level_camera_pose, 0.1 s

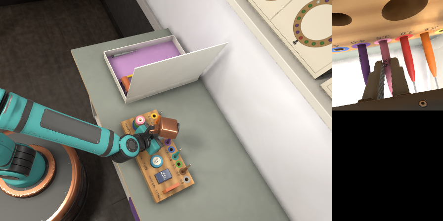R 156 883 370, 70 49 51, -59 0 81, 12. Camera 1743, 16 87 47, 98 -18 0
R539721342570549551441500581012

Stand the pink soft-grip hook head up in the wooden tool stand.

R539723342570549551441500581009
